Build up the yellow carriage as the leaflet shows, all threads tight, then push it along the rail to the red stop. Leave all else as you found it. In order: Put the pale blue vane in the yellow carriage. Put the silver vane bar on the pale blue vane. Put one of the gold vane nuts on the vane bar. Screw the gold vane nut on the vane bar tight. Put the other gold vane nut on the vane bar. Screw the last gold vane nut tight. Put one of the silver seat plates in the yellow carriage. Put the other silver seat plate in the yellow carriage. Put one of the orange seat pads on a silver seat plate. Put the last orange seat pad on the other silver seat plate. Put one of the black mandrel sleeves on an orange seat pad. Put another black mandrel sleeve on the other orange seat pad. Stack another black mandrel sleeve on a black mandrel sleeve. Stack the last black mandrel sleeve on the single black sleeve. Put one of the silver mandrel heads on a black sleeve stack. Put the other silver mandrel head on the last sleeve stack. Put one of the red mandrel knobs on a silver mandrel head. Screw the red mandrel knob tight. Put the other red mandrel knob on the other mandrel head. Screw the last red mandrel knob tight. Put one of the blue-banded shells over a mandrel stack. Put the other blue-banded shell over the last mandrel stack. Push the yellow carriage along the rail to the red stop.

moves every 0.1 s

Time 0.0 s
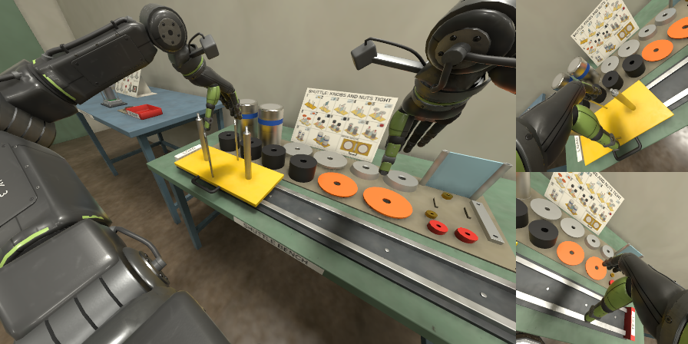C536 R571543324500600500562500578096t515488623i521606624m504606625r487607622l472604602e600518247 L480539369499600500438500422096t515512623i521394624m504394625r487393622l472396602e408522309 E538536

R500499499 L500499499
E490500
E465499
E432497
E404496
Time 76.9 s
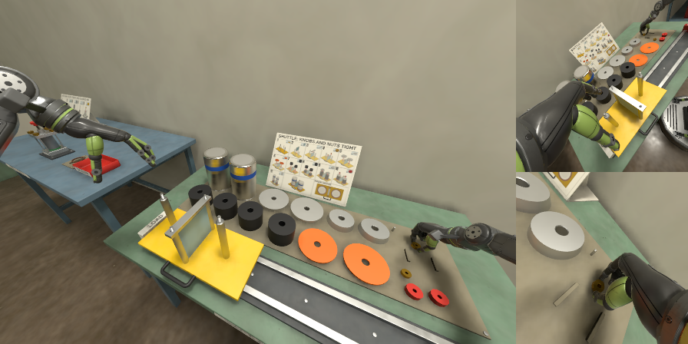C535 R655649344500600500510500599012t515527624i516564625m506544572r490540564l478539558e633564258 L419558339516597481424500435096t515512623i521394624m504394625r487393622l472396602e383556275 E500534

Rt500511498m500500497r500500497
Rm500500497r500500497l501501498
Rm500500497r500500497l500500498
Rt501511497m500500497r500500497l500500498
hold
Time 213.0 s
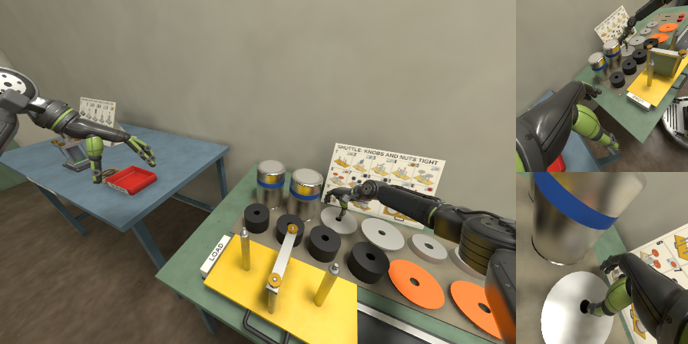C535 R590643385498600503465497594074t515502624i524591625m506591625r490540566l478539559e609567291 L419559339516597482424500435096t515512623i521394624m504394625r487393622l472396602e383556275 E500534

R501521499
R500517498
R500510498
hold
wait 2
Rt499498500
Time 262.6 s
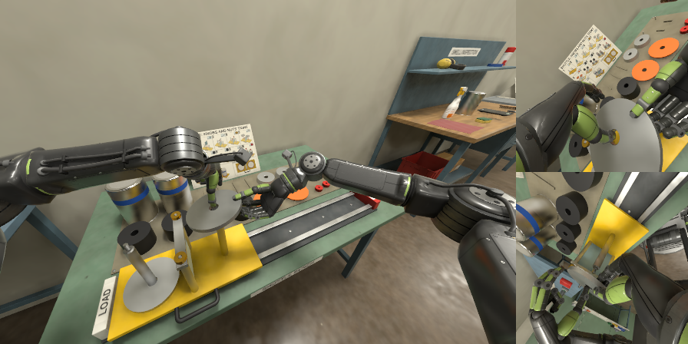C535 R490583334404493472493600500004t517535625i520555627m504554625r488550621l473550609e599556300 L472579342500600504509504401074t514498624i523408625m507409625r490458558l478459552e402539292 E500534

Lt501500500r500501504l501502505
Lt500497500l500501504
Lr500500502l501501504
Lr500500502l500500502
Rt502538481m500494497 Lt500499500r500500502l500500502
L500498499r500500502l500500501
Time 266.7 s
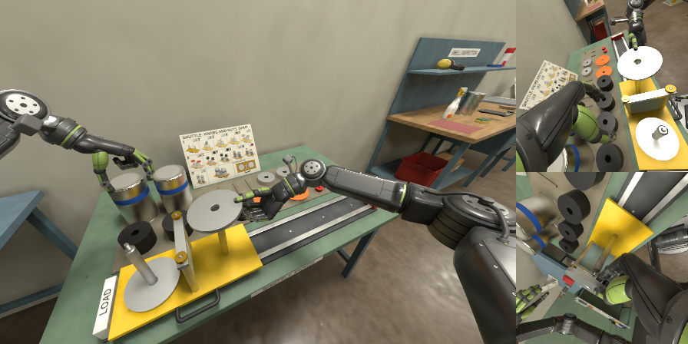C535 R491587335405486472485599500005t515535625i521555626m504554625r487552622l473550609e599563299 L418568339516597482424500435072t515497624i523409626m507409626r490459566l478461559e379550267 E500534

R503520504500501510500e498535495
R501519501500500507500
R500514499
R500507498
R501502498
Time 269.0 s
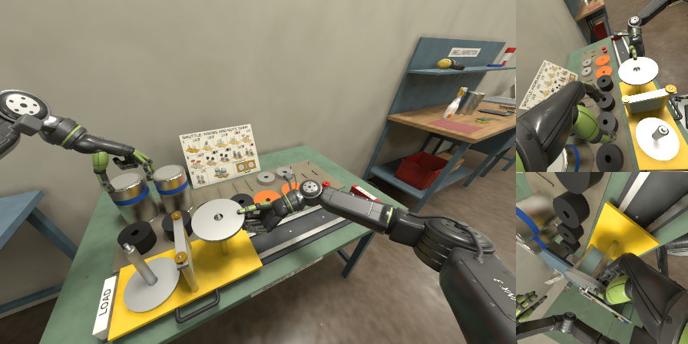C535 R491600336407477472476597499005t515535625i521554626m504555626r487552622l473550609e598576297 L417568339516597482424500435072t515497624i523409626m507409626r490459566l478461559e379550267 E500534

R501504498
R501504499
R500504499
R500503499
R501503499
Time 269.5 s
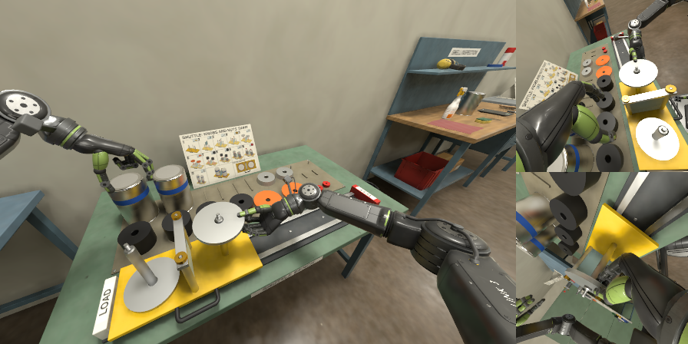C535 R491603336407477472476597499005t515535625i521554626m504555626r487552622l473550609e597578297 L417568339516597482424500435072t515497624i523409626m507409626r490459566l478461559e379550267 E500534

R501503498
R501501498
hold
hold
Rt500522492i498484493m500498500r501497499
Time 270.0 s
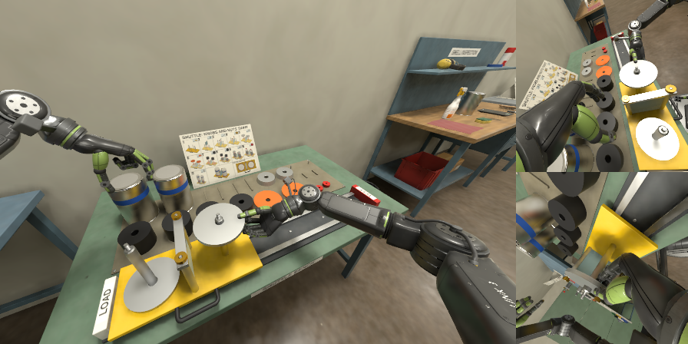C535 R491604336407477472476597499005t515535625i521554626m504555626r487552622l473550609e597579297 L417568339516597482424500435072t515497624i523409626m507409626r490459566l478461559e379550267 E500534

Rt500502500i500498500m500499500r500499500
Rt500498500i501502500m500502500r500502500l500502500
Rt500497500i501504500m500504500r500504500l500504500
Rt500494499i500510500m500509500r500512500l500511500
Rt500489498i500514498m500515500r500517500l499516500
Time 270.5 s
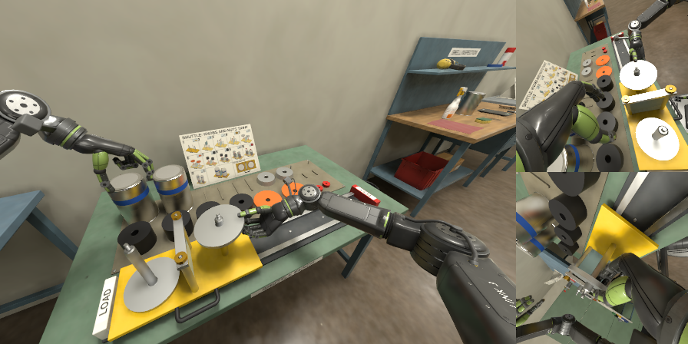C535 R491603336407476473475597499018t515529625i521563627m504562626r487560622l473557609e597579297 L417568339516597482424500435072t515497624i523409626m507409626r490459566l478461559e379550267 E500534

R500500499t500493499i500513497m500513499r500512500l500515500
Rt500497500i500509497m500510498l500510500
Rt500501500i500504498m500505498l500506500
Ri500501499m500502499l500503500
Ri500498500m500496501
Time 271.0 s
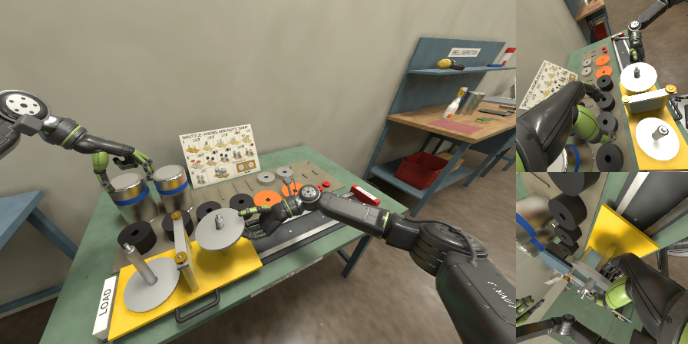C535 R491604336407476472475597499035t515525624i521575623m504574624r487570622l472571609e597579297 L417568339516597482424500435072t515497624i523409626m507409626r490459566l478461559e379550267 E500534

Ri500496501m500494501r501499499
Ri500495501
Ri500495501m500495500r501498499
Ri500495500m500495499r500499500
Ri500494500m500495499
Ri500494500m500495499
Ri500493500m500494499
hold
Ri500492499m500494498
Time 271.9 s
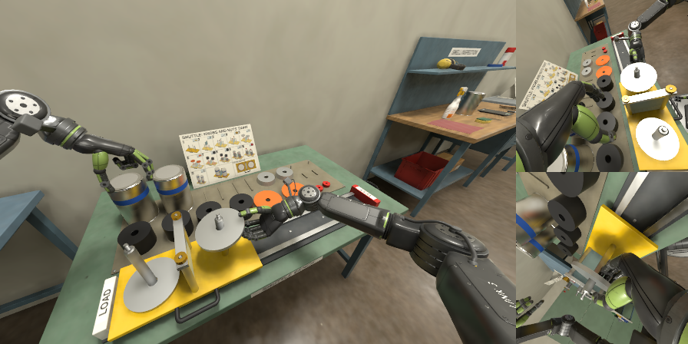C535 R491604336407476473476597499031t515525624i521571626m504570626r488568621l472571609e597579296 L417568339516597482424500435072t515497624i523409626m507409626r490459566l478461559e379550266 E500534

R500498498500501498500m500494498
R500501497501502494500i500492498m500493498
R501506496501502490500i500492498
R501510496501503486500
R501513497501504484500m500499499
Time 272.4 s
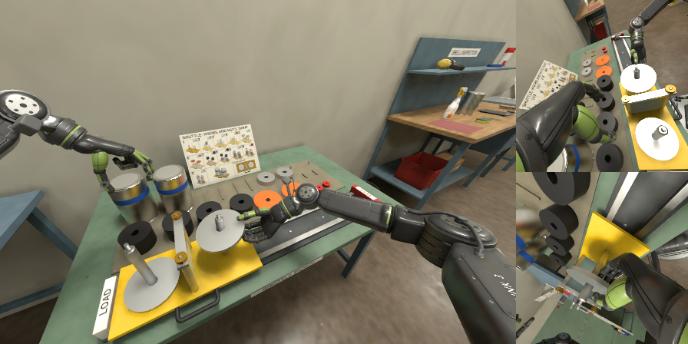C535 R491608336403493476493600501024t515525624i521564625m504564624r488568621l472571609e598573298 L417568339516597482424500435072t515497624i523409626m507409626r490459566l478461559e379550267 E500534

R501513497502504483500i499498500m500501500e496473508
R501514496502504483500i499500500m500502500e491471510
R500513496501504483500i499501500m500503501
R500513496501504483500i500501500m500503501
R500514496502504483500i500501500
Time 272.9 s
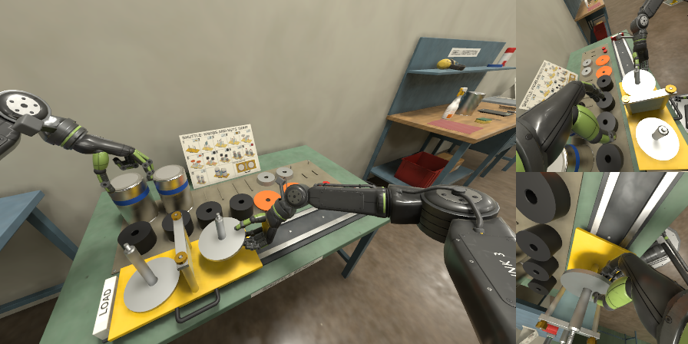C535 R491618334405525484525597503027t515525624i520566625m504568625r488568621l472571609e593559303 L417568339516597482424500435072t515497624i523409626m507409626r490459566l478461559e379550267 E500534

R500514496502504483500
R500514496501504483500i501500500
R499514496501504483500i501500500
R499514497502504483500
R499514497502504484500
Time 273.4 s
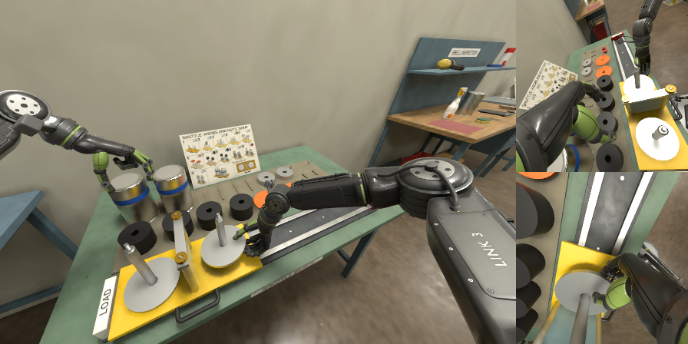C535 R491627334417555492555584504028t515525624i521568625m504568625r488569621l472571609e580547307 L418568339516597482424500435072t515497624i523409626m507409626r490459566l478461559e379550267 E500534

R499513497501504485500i499500500e468485505
R500513497501504485500e470491504
R500513497501503486500e473501504
R501512497501503487500e477504503
R502510497501503488500e481505502
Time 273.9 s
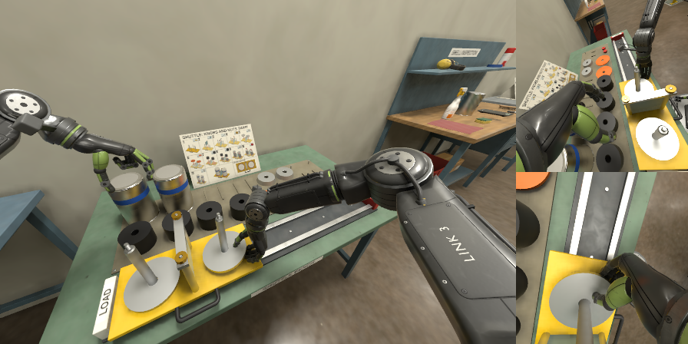C535 R491635333434575499575566501028t515525624i520568625m504568625r488569621l472571609e566544309 L418568339516597482424500435072t515497624i523409626m507409626r490459566l478461559e379550267 E500534

R505507497501502492500i501500500e491509502
R510503499501501496500e505510501
R516502499m500503500e511505500
R518501499m500505501e515504499
R514500499e513504499
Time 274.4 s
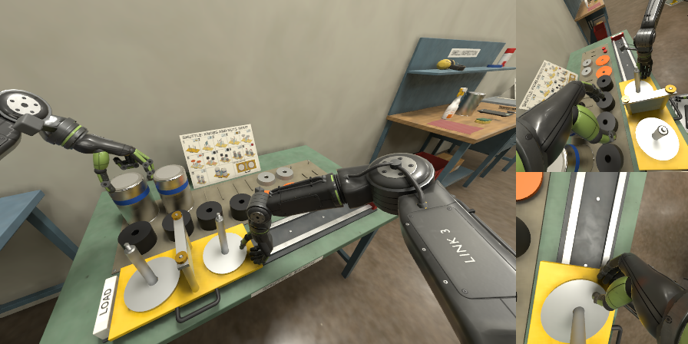C535 R497637333438579500579562500026t515525624i521568625m504564624r488569621l472571609e568546310 L418568339516597482424500435072t515497624i523409626m507409626r490459566l478461559e379550267 E500534

Rm500507502e506505500
R503501499
Rm500507502
Rm500508502
R501496498 L506500501
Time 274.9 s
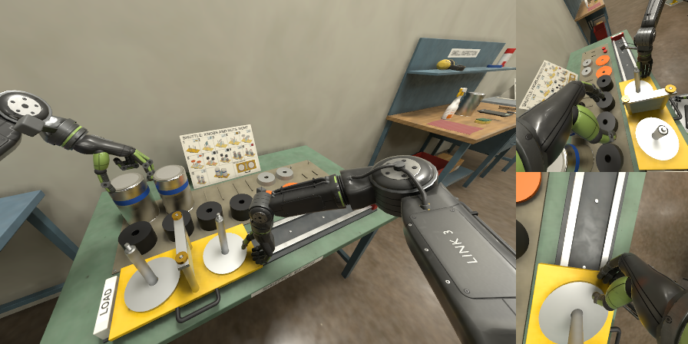C535 R498637333438579500579562500027t515525624i521568625m504566625r488569621l472571609e570548310 L418568339516597482424500435072t515497624i523409626m507409626r490459566l478461559e379551267 E500534

R502486498m500509502 L515503504501498501500
R504477499500498501500 L524507508501496502500
R507471500502495501500m500498499 L532510512502495502500
R512473500504492500500m500495499 L538513515503493502500e507499512
R519479501505487500500e518484493 L542515516503492503500
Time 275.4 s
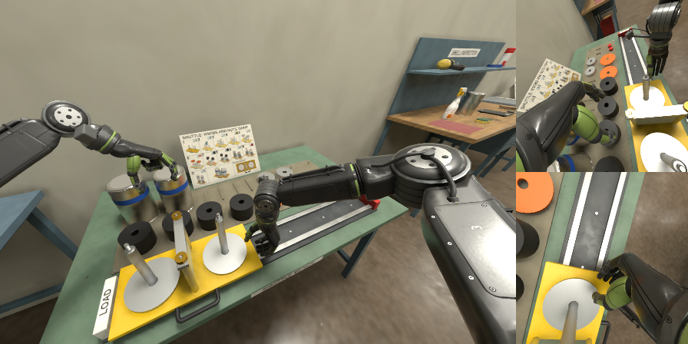C535 R502625333438579497578561510029t515525624i521568625m504570626r488569621l472571609e575541307 L433574346514598486431499428072t515497624i523409626m507409626r490459566l478461559e382551271 E500534

R523483502506484500500 L545515517503492503500
R525485502507484500500 L546516518503492503500
R525486501507484500500 L545516518503492503500
R524485501507483500500 L545516518504492502500
R524484502507483500500 L545516518504492502500
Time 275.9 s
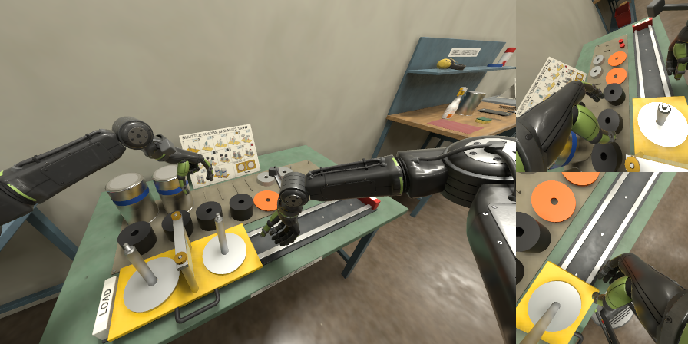C535 R515617334441579488570558542028t515525624i521568625m504569625r488569621l472571609e589535302 L457584357510599492443499418072t515497624i523409626m507409626r490459566l478461559e390551283 E500534

R524484502506483500500 L545516518504492503500e527496526
R524485501506484500500e524494485 L545516518503492503500
R524485501507484500500 L545516518503492503500
R524484502507483500500 L545515518504492503500
R525486501507483499500 L544516518504492503500
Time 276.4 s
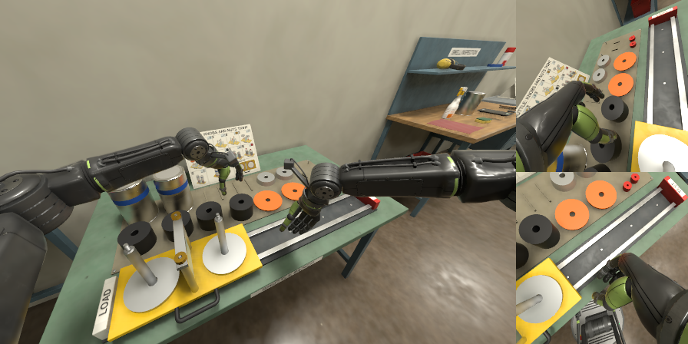C535 R528609335446581479552552568028t515525624i521568625m504569625r488569621l472571609e603533293 L481593369505600499456501410072t515497624i523409626m507409626r490459566l478461559e407550298 E500534

R524485501507484499500 L542515517503492502500
R523484502507484500500 L537514515503493502500
R523484502507483500500 L529511513503494502500
R523484501507483500500 L521507509502496502500
R522484501506484499500 L513504505502497501500
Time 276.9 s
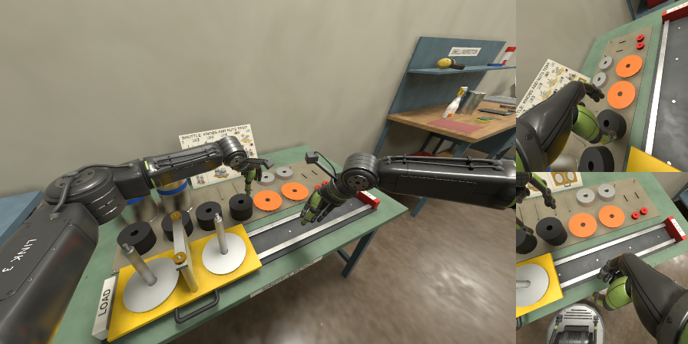C535 R541601336453584474527542587028t515525624i521568625m504569625r488569621l472571609e616534282 L498600376501600502465502406072t515497624i523409626m507409626r490459566l478461559e426552307 E500534

R522485501506484499500e516504482 L505501502
R522485501507483500500e515505482
R522484501507483500500e514505482
R522484501507483500500
R522485501507484499500
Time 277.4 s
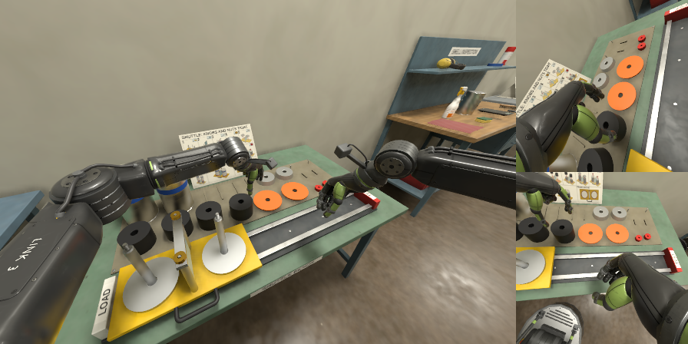C535 R554593337462588472498530595028t515525624i521568625m504569625r488569621l472571609e624537271 L499600377501600503466503406072t515497624i523409626m507409626r490459566l478461559e428552307 E500534

R523485501507484499500
R522484500506483500500
R522485500506483500500
R522485500507483499500
R522484500507483499500
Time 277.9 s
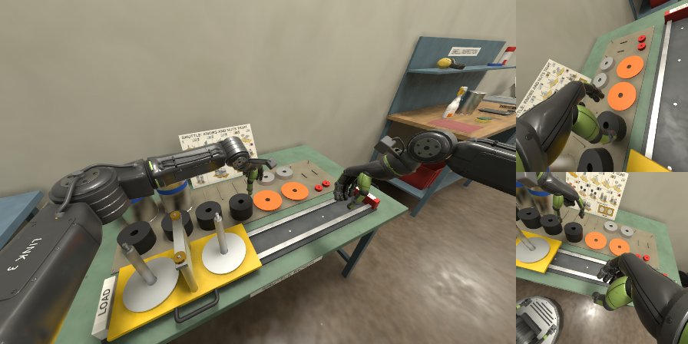C535 R567585338472592472467518593028t515525624i521568625m504569625r488569621l472571609e629541265 L499600377501600503466503406072t515497624i523409626m507409626r490459566l478461559e428552307 E500534

R522484500507483500500
R522485501507483500500
R522485501507484499500e501499498
R522484500507484499500e500497499
R521484500506483499500
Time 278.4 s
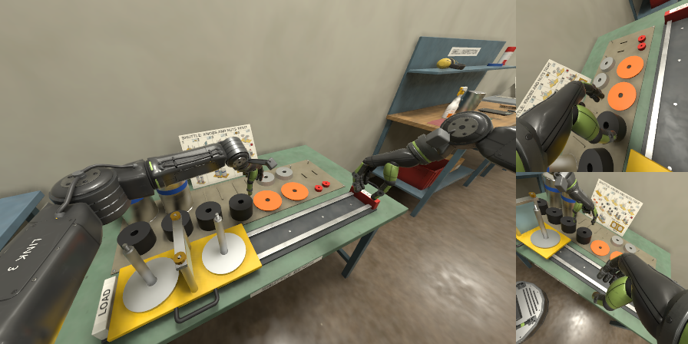C535 R580577339480595477440507580028t515525624i521568625m504569625r488569621l472571609e630542262 L499600377501600503466503406072t515497624i523409626m507409626r490459566l478461559e428552307 E500534

R520486500506484499500
R518487500506486500500
R515489499504488500500
R511491499503491499500
R506494500502495499500
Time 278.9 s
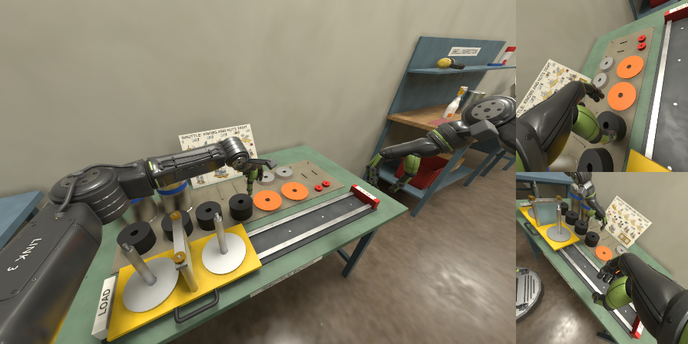C535 R589572340485597481424501565028t515525624i521568625m504569625r488569621l472571609e629542264 L498600377501600503466503406072t515497624i523409626m507409626r490459566l478461559e427553307 E500534

R502497500501498500500
hold
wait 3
R498499499 L498499499
R497500499 L497499499
hold
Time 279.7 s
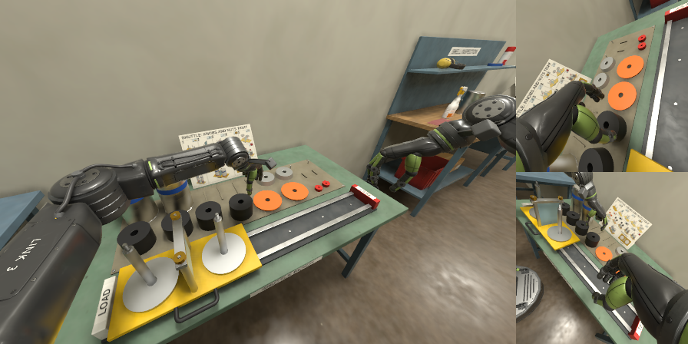C535 R589572340485597481423500564028t515525624i521568625m504569625r488569621l472571609e629542264 L498600377501600503466503406072t515497624i523409626m507409626r490459566l478461559e427553307 E500534

hold
hold
B501499500
B506494500
B513486500
B521478500
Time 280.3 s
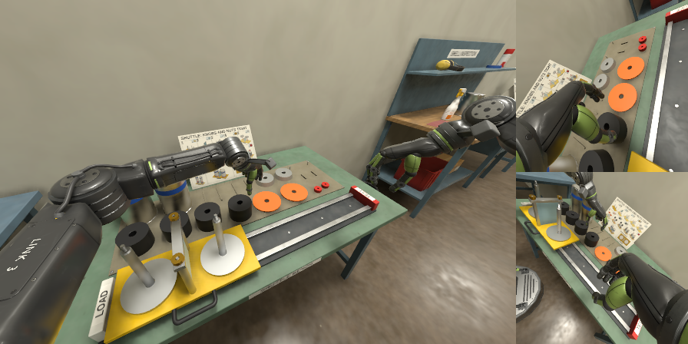C534 R590571341485597481423501564028t515525624i521568625m504569625r488569621l472571609e630542266 L499600378501600504466504406072t515497624i523409626m507409626r490459566l478461559e429553309 E500534

B529470500
L503501501 B535464499
B539459499
B542456500
B544453500
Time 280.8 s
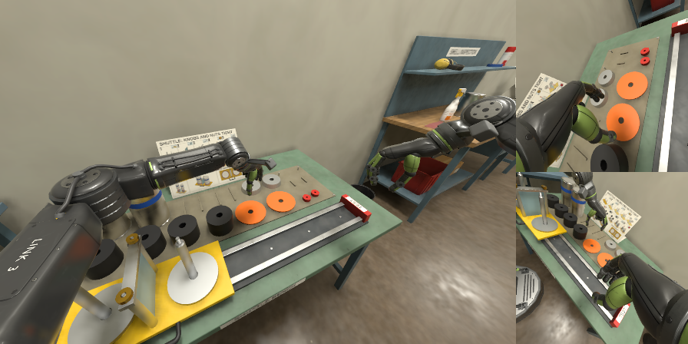C535 R590572340485597481423501564028t515525624i521568625m504569625r488569621l472571609e629542265 L498600377501600503466503406072t515497624i523409626m507409626r490459566l478461559e428553307 E500534

B545453499
R499498498 B544454499
B542456500
B538460500
B533465500
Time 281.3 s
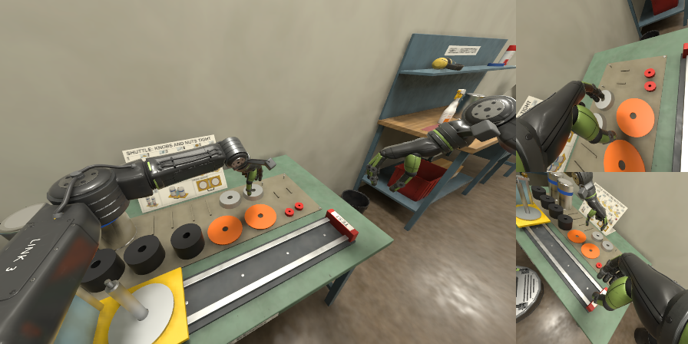C535 R589572340485597481423500564028t515525624i521568625m504569625r488569621l472571609e628542263 L498600376501600503466503406072t515497624i523409626m507409626r490459566l478461559e426553306 E500534

B527472500
B520479500
B513487500
B505494500
hold
